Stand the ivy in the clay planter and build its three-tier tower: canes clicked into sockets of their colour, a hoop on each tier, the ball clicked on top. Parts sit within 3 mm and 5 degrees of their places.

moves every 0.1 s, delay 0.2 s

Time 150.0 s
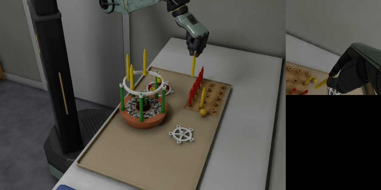C537 R549654522502600498573497432000t519545649i522566650m508553576r487551568e464627594

R454479483501505501500
R454482483500506501500
R456486483500506501500
R467497487500505501500
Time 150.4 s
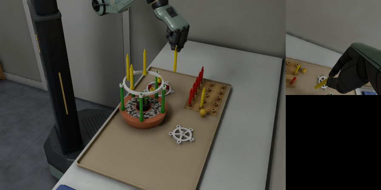C537 R529645515502600498568497426000t519545649i522566650m508553576r487551568e456630592

R479508492500504501500
R490509497
hold
hold
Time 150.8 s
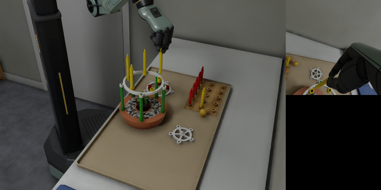C537 R516644510501600498562497422000t519545649i522566650m508553576r487551568e450631592

hold
R500505501
R501510503
R501511503
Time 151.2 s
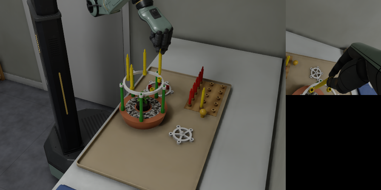C537 R516645510501600498562498422000t519545649i522566650m508553576r487551568e450632592

R500509502
R500507500
R500506500
R499504500501501500500t502509497i501493498m500501500r500501500
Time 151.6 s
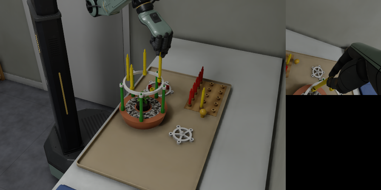C537 R516649511501600498562498422000t519545649i522566650m508553576r487551568e448633594

hold
R500500500500500500500
hold
Rt503509497i502490497
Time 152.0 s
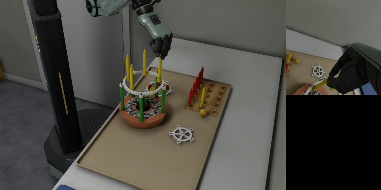C537 R516651511501600499562498421000t519546648i522567651m508554576r487552568e448633595

R500504500t503514495i503485495
R500509500t503515495i503484494
R499511500i502485494
R499511501
R499514502
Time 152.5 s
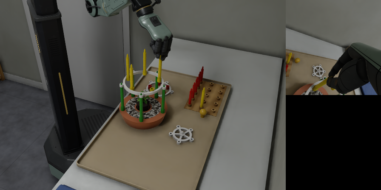C537 R516653511501600498562498422000t520546648i523566650m508554576r487552568e448633595

R499517501
R499518501t502515495i503484494
R500516501
R500511500
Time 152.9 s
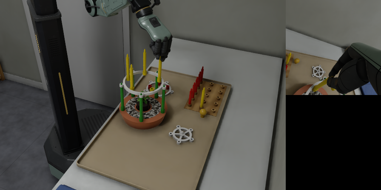C537 R516653511502600497562496422000t519546648i522566650m508554576r487552568e447633596

R500505500
R501500499
R501496500
R500496500
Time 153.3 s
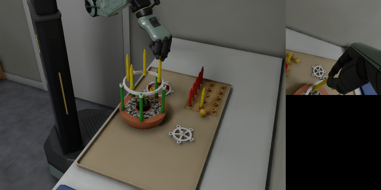C537 R516653511502600498562497421000t519546648i523566650m508554576r487552568e447633596

R500497500
hold
hold
hold
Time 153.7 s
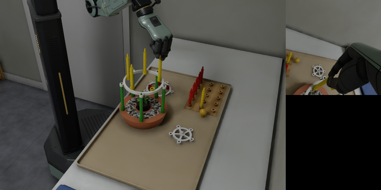C537 R516652511501600498562498421000t519546648i523566650m508554576r487552568e448633595

hold
hold
R500499501
hold
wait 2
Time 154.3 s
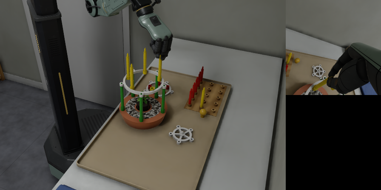C537 R516652511501600498562498421000t519546648i523566650m508554576r487552568e448633595

R500501500t501508498i500492498
R500502500t501500500i500499500
Rt500499500i500501500
hold
Rt500500499i500501499
hold
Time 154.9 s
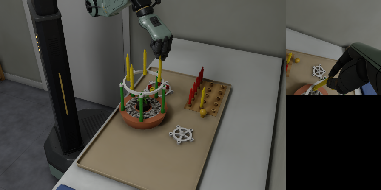C537 R516653511501600498562498422000t519543649i523567651m508554576r487552568e448633595

R500498500t500496500i500506500m500500501r500500501
R502497501t501492500i499508500m500501504r500498505
R510498508500499500500i498507500m500498508r500497508
R519500516500497500500t500497500m500496507r500497508
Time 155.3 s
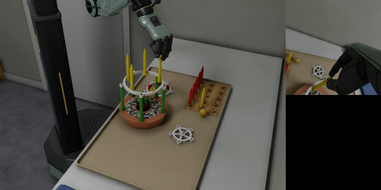C537 R517652511501600498562498422003t519541648i523571650m508554577r487552568e448633595

R527510523500496500500m500499507r500499506
R533521527500495500500m500500506
R537528525500494501500m500500503r500500502
R538530519500494500500m500500502
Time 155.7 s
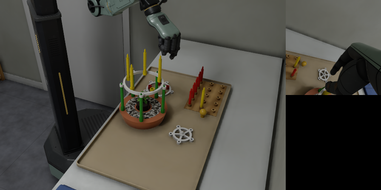C537 R526655519501600499565498424009t519536648i521576650m508552586r487548578e450633597

R540530510501495500500r500500501
R541530502501495500500
R541528494500495499500
R538526488500495499500
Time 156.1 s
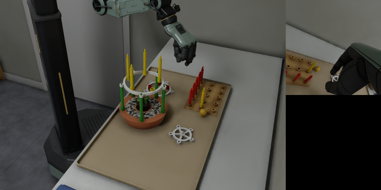C537 R543668526499600499572500430009t519536649i521576650m508552589r487548579e455632600

R534525487500496499500
R529526487499496499500
R523526489499496499500
R516524492500497499500
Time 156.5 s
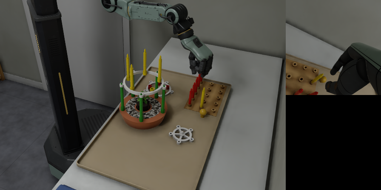C537 R560681522499600500577501436009t519536649i521576650m508552589r487548580e466626593

R509519496500498499500
R502509498
hold
R499499499
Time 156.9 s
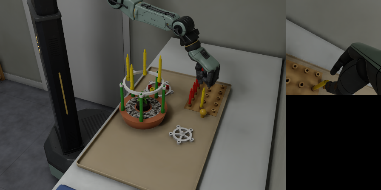C537 R566690519499600500579501439009t519536649i521576650m508552589r487548580e473620587

hold
R500503499
R500510499
R499514499500500499500t500502500i500499500
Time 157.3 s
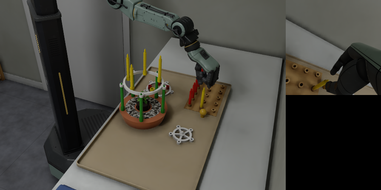C537 R566690519500600500579500439009t519536649i521576650m508552589r487548580e473620587

R498514500
R499510500t501506499i501495499m500500498r500500498
R500504500t500501500i500499500m500500501r500500501
R500501500t500501500m500500501r500500501
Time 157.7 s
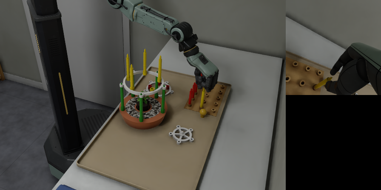C537 R566696519500600500579500439007t519538648i521575650m508552589r487548580e474619586

Rt500503499i500497499m500500499r500500498
Rt500501500i500499500m500501500r500500499
Rt500503501i500498501m500500501r500500501
hold
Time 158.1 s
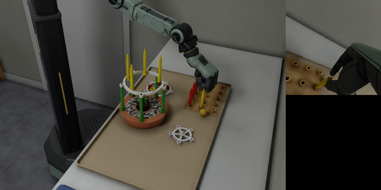C537 R566697518500600500579500439002t520541648i521572649m508552588r487548578e474619586

Rt500504500i500496500r500500501
Rt500505500i501494500
Rt500505500
Rt500501500i500499500
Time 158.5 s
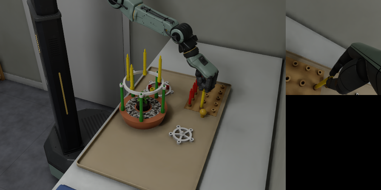C537 R566697518500600500579500439000t520544649i521570650m508552590r487548580e474619586

Rt500504498i500496498m500500499r500500499
Rt500507497i501492497m500499496r500500496
hold
R500497500t501508498m500500496r500500496
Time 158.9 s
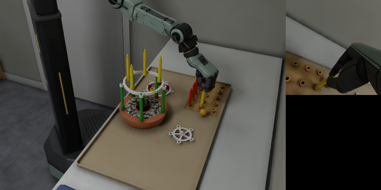C537 R566697518500600500579500439000t520545649i522568650m508552589r487548579e474619586

R500494500m500500496r500500497
R500491500m500500496r500500497
R500488501m500500496r500500497
R500484500m500500496r500501497
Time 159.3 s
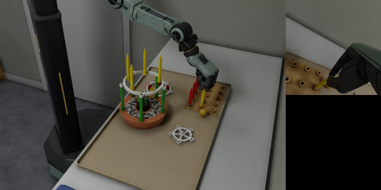C537 R566695518500600500579500439000t519546649i522568650m508552583r487548574e474619586

R500482500
R500487500m500500497r500501497
hold
Rm500501498r500501498
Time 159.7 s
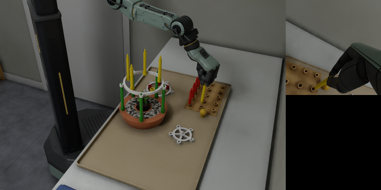C537 R566688518501600500579499439000t519546649i522568650m508552579r487549571e473620587

R500500500
R500498500m500502499r500502499
R499489499500501500500
R497476498500503500500
R491466493499505500500
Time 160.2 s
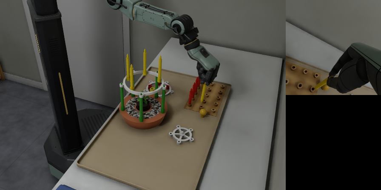C537 R566688518500600500579500439000t519546649i522568650m508553577r487551568e472620587

R484461487499506500500
R478464480500506500500
R473469474500505500500
R469475471500505500500
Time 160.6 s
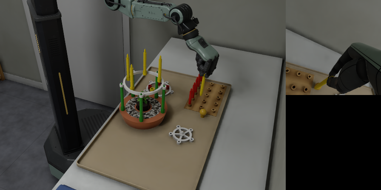C537 R562674515501600499575498434000t519546649i522568650m508554576r487552568e470622588

R467478471500505500500
R467479472500505500500
R467479472500506500500
R465479474499506500500
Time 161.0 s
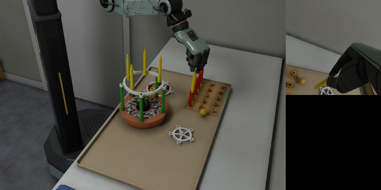C537 R549662503502600498569498428000t519546649i522568650m508554576r487552568e465622584

R463479476499505500500
R461479482500505500500
R459479489500506500500
R458482499500506500500
